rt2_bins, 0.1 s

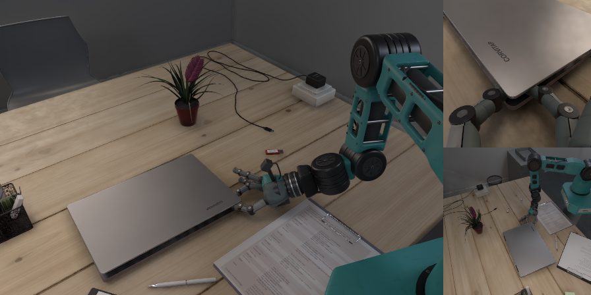R 439 223 24, 28 87 -42, 96 -28 4, 12, tips 0 -14 122, 19 84 110, 0 13 123, -19 84 110. Camera -127 442 676, 74 -23 -63, -29 -96 1

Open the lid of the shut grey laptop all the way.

0 129 128 128 124 117 133 227 128 128 128 128 128 128 128 128 128 128 128 128
